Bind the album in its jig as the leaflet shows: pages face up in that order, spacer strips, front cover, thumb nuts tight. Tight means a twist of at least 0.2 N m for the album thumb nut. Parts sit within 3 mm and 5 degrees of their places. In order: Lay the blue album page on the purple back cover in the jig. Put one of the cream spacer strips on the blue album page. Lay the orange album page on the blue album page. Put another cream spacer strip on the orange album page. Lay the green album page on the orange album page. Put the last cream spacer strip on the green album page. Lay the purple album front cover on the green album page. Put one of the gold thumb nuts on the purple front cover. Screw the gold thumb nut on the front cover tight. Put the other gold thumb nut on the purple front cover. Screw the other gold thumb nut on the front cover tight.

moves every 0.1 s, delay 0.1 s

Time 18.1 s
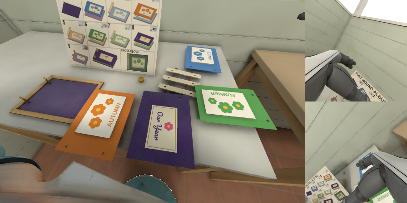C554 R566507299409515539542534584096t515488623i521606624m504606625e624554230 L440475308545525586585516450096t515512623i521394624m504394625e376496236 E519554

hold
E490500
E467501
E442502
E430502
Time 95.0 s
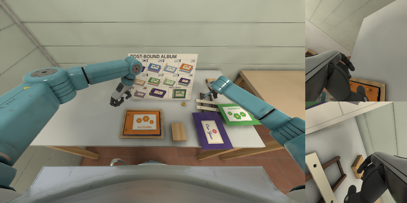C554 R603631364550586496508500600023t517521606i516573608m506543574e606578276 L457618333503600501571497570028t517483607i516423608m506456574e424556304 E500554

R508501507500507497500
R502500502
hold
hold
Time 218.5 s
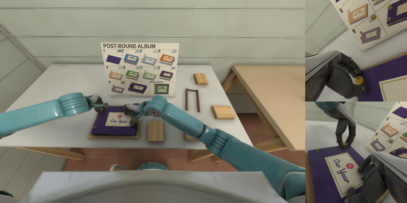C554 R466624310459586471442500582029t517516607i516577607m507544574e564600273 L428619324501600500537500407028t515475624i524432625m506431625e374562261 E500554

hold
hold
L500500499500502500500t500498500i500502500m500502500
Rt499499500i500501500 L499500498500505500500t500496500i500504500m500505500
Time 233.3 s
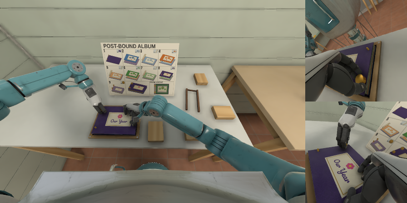C554 R466624310459586471442500582029t516517607i516577607m507544574e564600273 L428620323500600500432500573021t515471625i524435625m506436625e386553283 E500554

Rt499498500 L500500500500505500500i500504500m501500500
L500500500500507500500t501493499i500501500m500502499
L500500501500513500500t501480495i499506498m500507497
L500500501500520500500t503470489i498511496m499513494
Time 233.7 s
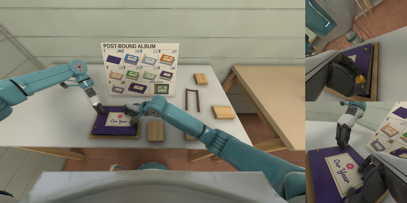C554 R466624310459586471442500582029t516516607i516577607m507544574e564600273 L428620323500600500441500581018t516470625i524436625m506437625e388554285 E500554

L500500500500523500500t503469487i498514495m499515493
L500500499500523500500t502470487i498516494m499515493
L499500499500523501500
L499500499500524501500
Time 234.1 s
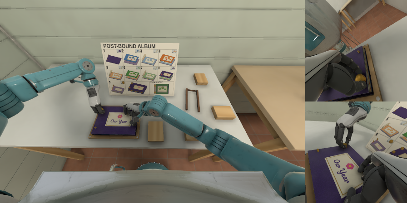C554 R466624310459586471442500582029t516516607i516577607m507544574e564600273 L428620323501600500467501594015t518468624i524437625m505439625e392554288 E500554

L499500499500524500500t499470488e509495508
L499500499500523500500
Rt498499499 L499500499500523501500
L499499499500522501500
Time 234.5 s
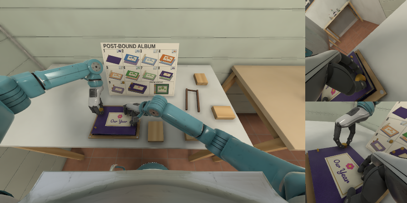C554 R466624310459586471442500582029t516516607i516577607m507544574e564600273 L428620323501600499501501600015t518468624i524437625m505439625e396553292 E500554

L498499500500514500500t498470487m501513494
hold
hold
L499500500501500501500
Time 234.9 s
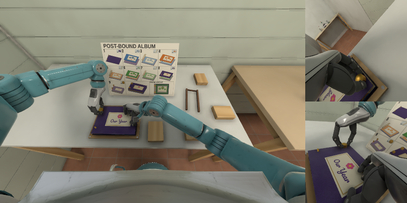C554 R466624310459586471442500582029t516517607i516577607m507544574e564600273 L428620323501600499517501598015t518468624i525437625m506439625e398553293 E500554

hold
Rt499498500 Lt497470487
Lt497477491i498511496m500510495
L499500500500497500500t499492498i499504499m500504499
L499500500500491500500t500501500i500499500m500499500
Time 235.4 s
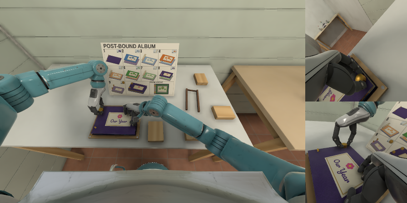C554 R466624310459586471442500582029t516516607i516577607m507544574e564600273 L428620323500600500517500599015t518469624i525437625m506439625e398553293 E500554

L499500500500474500500t500501500i500499500m500499500
L499500500501456500500t500501500i500498500m500498500
L500500500501446500500t501501500i500498500m500498500e476501482
L500500500500448500500t500506500i500495500m500495500
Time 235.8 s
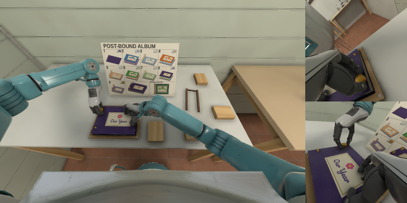C554 R466624310459586471442500582029t516516607i516577607m507544574e564600273 L428620323500600500472500596021t517471625i525435625m506436625e394554290 E500554

L500500500499467500500t499506499i499496500m500495500
L500500500500487499500t498504499i499498500
Lt498500500
L500500500500500500500
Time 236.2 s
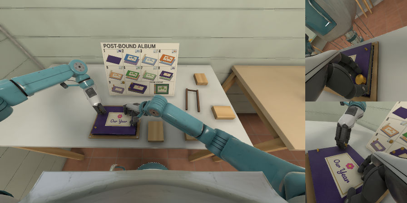C554 R466624310459586471442500582029t516516607i516577607m507544574e564600273 L428620323500600500436500577030t516477624i524431625m506431625e387554284 E500554

L500500500
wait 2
Rt500497499
Lt500494500i500504500m500505500
L499500500500501500500
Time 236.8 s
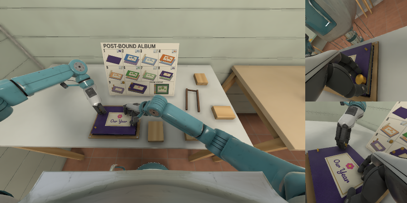C554 R466624310459586471442500582029t516516607i516577607m507544574e564600273 L428620323500600500437500577029t516475625i524431625m506431625e387554284 E500554

L499500500500502500500t500494500i500504500m501505500
L500500500500502500500t499500500i500504500m501505500
L500500500500503500500i500504500m500505500
L500500500500505500500t500497499i499500500m500501499
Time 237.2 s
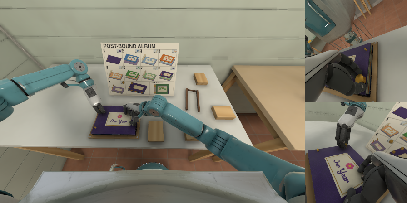C554 R466624310459586471442500582030t516516607i516577607m507544574e564600273 L428620323500600500439500579020t515472625i524436625m507437626e387554284 E500554

L499500500500511500500t501485496i499504499m499505498
Rt499498499 L499500500500519500500t502474491i498510497m499510495
L500500500500525500500t503468487i498515495m499514493
L500500500500526500500m500514493e513497512
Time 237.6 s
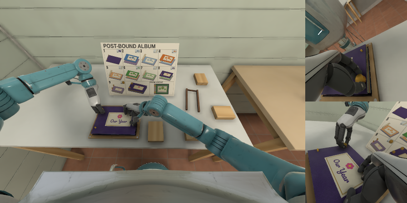C554 R466624310459586471442500582030t516516607i516577607m507544574e564600273 L427620323500600500456500590016t516469624i524436625m506438625e390554286 E500554

L499499499500527500500i498516494
L499499499500527501500t500471487
L498499499500527501500
Rt498498499 L498499499500527500500
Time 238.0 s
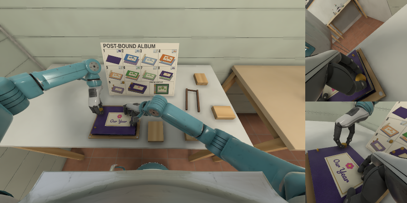C554 R466624310459586471442500582030t516516607i516577607m507544574e564600273 L428620323500600500494500600015t519468624i524436625m506439625e395553291 E500554

L498499500500521500500t497471487
L498499500500511501500
hold
hold
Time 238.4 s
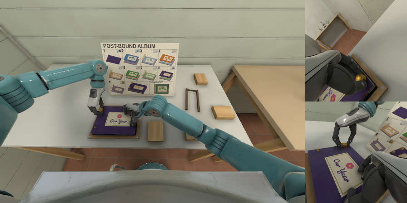C554 R466624310459586471442500582030t516516607i516577607m507544574e564600273 L428620323500600499518501598015t519468624i524436625m506439625e398553293 E500554

L500500500500500500500
Lt496471488m500512495
Rt499498500
hold
Lt497475490i498513495m499510495
L499500500501498500500t497489497i499505499m500504499
L499499500501494501500t500501500i500499500m500499500
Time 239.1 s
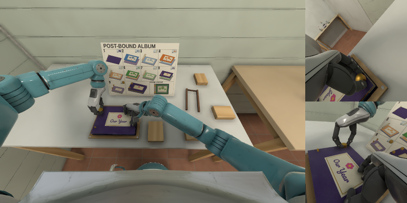C554 R466624310459586471442500582030t516515607i516577607m507544574e564600273 L428620323501600499517501598015t519468624i525436625m506439625e398553293 E500554

L499499500501478501500t500501500i500499500
L499500500500460500500t500501500i500498500m500498500
L499500500500451500500t500501500i500498500m500498500
L500500500500449500500t500504500i500496500m500496500e476500480
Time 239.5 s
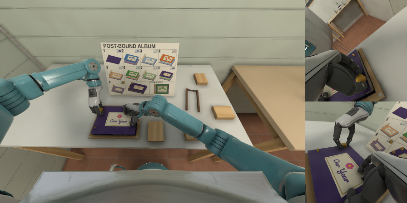C554 R466624310459586471442500582030t516515607i516577607m507544574e564600273 L428620323500600500477500597021t519471625i525434625m506437625e395554290 E500554

L500500500500464499500t498505500m500495500
L500500500500485499500t497504500i499499500
L501500500
Rt499498499 Lt498500500
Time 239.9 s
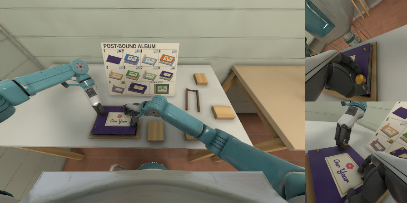C554 R466624310459586471442500582030t516515607i516577607m507544574e564600273 L428620323500600500440500580029t516476625i524431625m506432625e388554284 E500554

Lt499497500i500502500m500501500
Rt499497499 L499500500t499493500i500505500m500505500
L499500500i500505500
L499500500500501500500t500494500i500505500m500505500
L500500500500503500500t500500499i500501500m500505500
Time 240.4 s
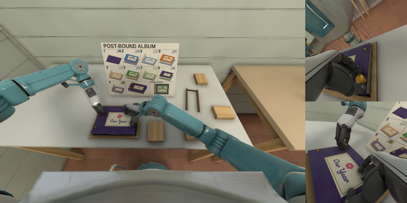C554 R466624310459586471442500582030t516515607i516577607m507544574e564600273 L427620323500600500440500580021t515471625i524435626m506435625e388554284 E500554

L500500500500504500500m500502500
L500500500500506500500t501488497i499506498m500504498
L499500500500513500500t502476493i498511497m500508496
L500500500500520500500t502476492i498512496m500509495
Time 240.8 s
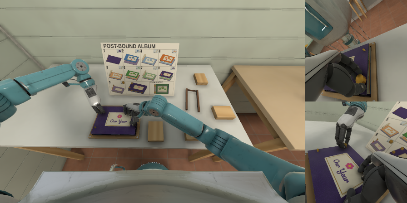C554 R466624310459586471442500582031t516515607i516577607m507544574e564600273 L427620323500600500445500584019t515471624i524436626m506438625e389554285 E500554

L500500500500524500500i498512496
L500500500500525501500t501475491i498514496m499510496
L499499499500526501500t500472489i498515495m499511495
L499499499500526500500t499470487i498517494m500511495
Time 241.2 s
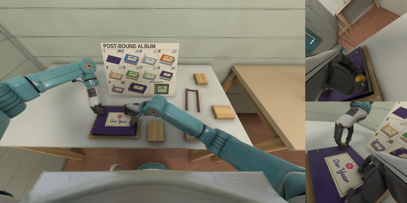C554 R466624310459586471442500582031t516515607i516577607m507544574e564600273 L428620323500600500474500597016t519468624i524436626m506439624e393555289 E500554

L499499499500526500500t498470488e508495508
Rt498498499 L499499500500525501500t497471488
L498499500500517501500e504492505
hold
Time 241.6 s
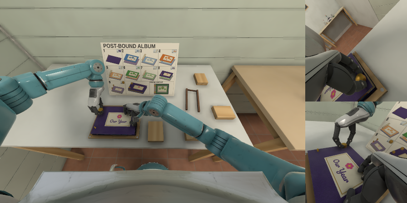C554 R466624310459586471442500582031t516515607i516577607m507544574e563600273 L428620323500600500515500599015t520468624i525436626m506440624e398553293 E500554

hold
Lt495471487
Lt497475490i497514495m500509496
L498499500500498500500t498489497i499506499m500504499
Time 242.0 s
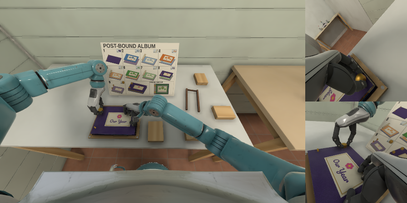C554 R466624310459586471442500582031t516514607i516577607m507544574e563600273 L428620323500600500517500599015t519468624i525436626m506439624e398552293 E500554

L499499500500494500500t500501500i500499500m500499500
L499499500500479500500t500501500
L499500500501461501500t500501500i500499500m500498500
L499500500500450501500t500501500i500498500m500498500e479502483
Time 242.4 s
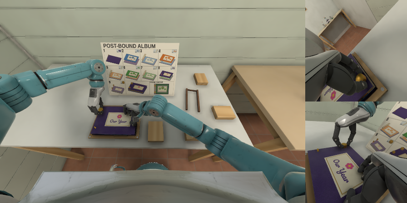C554 R466624310459586471442500582031t516514607i516577607m507544574e564600273 L428619323500600500504500600019t520470625i525435626m505438625e397553292 E500554

L500500500500448500500t500504500i500495500m500496500
L500500501500463499500t498505499m500494500
L500500500500483499500t497505499i499498499m501496500
Lt497502499
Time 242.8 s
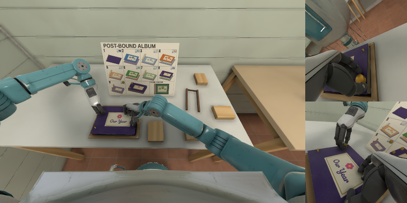C554 R466624310459586471442500582031t516514607i516577607m507544574e564600273 L428619323500600500443500582026t519474625i525431626m506434625e388554285 E500554

Lt498500500
Li500501500m500501500
Rt498498500 L499499501500501500500t499496500i500504500m500504500
Lt499496500
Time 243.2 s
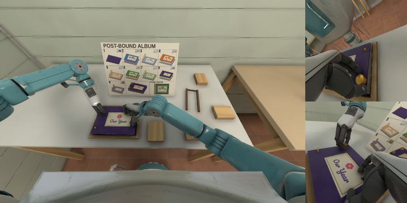C554 R466624310459586471442500582031t516514607i516577607m507544574e564600273 L427619323500600500440500580027t516475624i524432625m506433625e388554284 E500554

L500500501500501500500t499496500i500504500m500504500
L500500500500502500500t500497500i500504500m500504500
L500500500500504500500t500497500i500499500m500504500
L500500500500506500500t500499500i500501500m500501500
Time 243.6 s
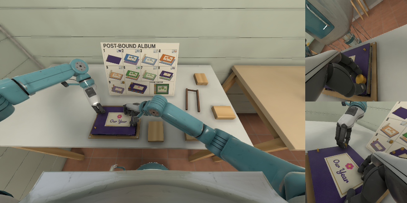C554 R466624310459586471442500582031t516514608i516577607m507544574e564600273 L427619323500600500443500582020t515471624i524435625m506437625e388554285 E500554

L500500501500513500500t501487496i499506498m500505497
L500500500500520500500t502479493i498511497m499509496
L500501500500524500500e512496511
Rt498498499 L499500500500525500500t501480493i499512497m500510496
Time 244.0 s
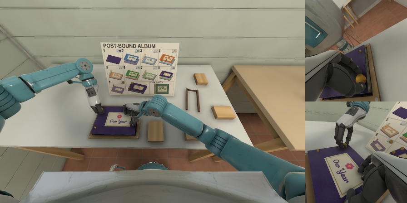C554 R466624310459586471442500582031t516514608i516577607m507544574e564600273 L428619323501600500461500592017t516469624i523436625m506439624e391554287 E500554

L499500500500526501500t500477492i499513496m500510496
Rt498497499 L499500500500526501500t500475490i498516495m500511495
L498500500500525501500t500473489m500511495
L497500500500524500500t499473489i498517494m500510495
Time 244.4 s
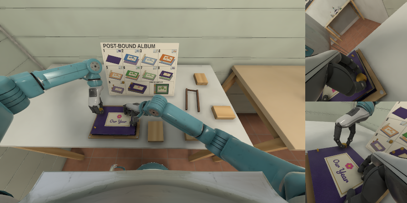C554 R466624310459586471443500582032t516514608i516577607m507544574e563600273 L428619324501600500502500600014t517467623i524435626m505441624e396553292 E500554

L496500500500517500500m500509496
L496500500500508501500
Lt498475489i497518493m500507496
hold
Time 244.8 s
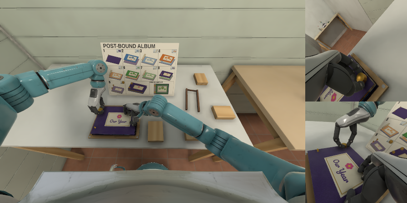C554 R466624310459586471443500582032t516514608i516577607m507544574e563600273 L428620323501600500518500598012t514466623i525435626m505443623e398553293 E500554

L499500500500500500500
Lt506475490i496521493m501508497
hold
Lt512481493i496522492
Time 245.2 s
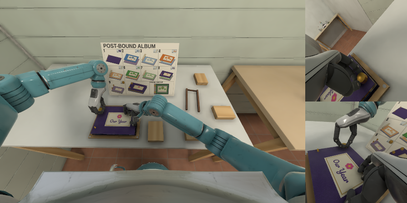C554 R466624311459586471442500582032t515514608i516577607m507544574e563600273 L429619323501600499518501598000t507457619i524436625m506446622e398553293 E500554

Rt499497499 Lt511482493i498518494m499508496
hold
L497502503t510482493i497518494m499509496
Rt500497499 L496502503t509489496i497514496m500504498
L494502503501499501500t508506501i498504498m500493501
L493502503t507520504i499495499m500484503
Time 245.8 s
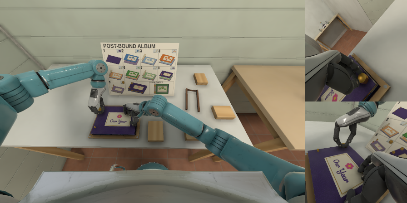C554 R466624311459586471442500582032t516513608i516577607m507544574e563600273 L429619323501600499518501598000t507456620i525436626m506446623e398553293 E500554

Lt507523504i499493499m500483503
Lt509524505i500493500m500488502
Lt508515502i500496500m500496500
Rt499498499 Lt502503501i500499500
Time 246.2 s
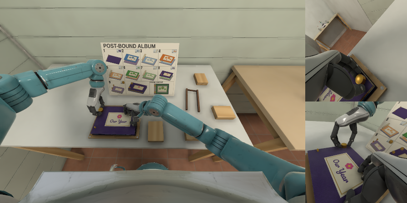C554 R466624310459586471442500582033t516513608i516577607m507544574e564600273 L427619323500600500518500598032t514477624i524430625m506429626e397552293 E500554

Lt499497500i500501500
Lt498495500m500501500
hold
hold
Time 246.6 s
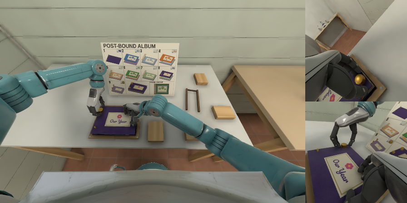C554 R466624310459586471442500582033t516512608i516577607m507544574e564600273 L427620323500600500518500598035t515479624i524429625m506428625e397553293 E500554

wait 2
L500500500t500496500i500504500m500505500
Lt500495500i500505500
Li500505500m500506500
Lt500495500i500505500m500506500
